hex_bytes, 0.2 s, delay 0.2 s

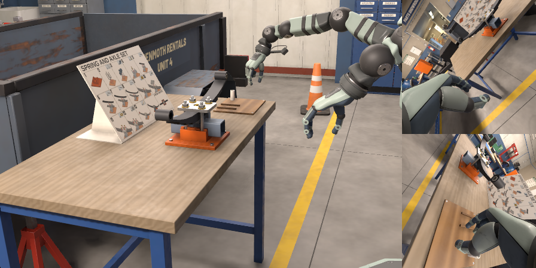R 209 480 1955, 3 99 13, -81 9 -58, 19, tips 12 17 104, 12 61 105, 6 37 62, -8 34 55. L 279 389 1065, 0 100 0, 94 0 -34, 40, tips 37 -22 103, 17 -75 105, 6 -75 107, -11 -74 102. Base. Camera 1388, -1 34 94, 100 3 0

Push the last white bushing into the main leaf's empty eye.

7D57BF81C795853882C1E800800800800800800800800800800800800800800800800800800813800800800800800800800800800800800800800800800
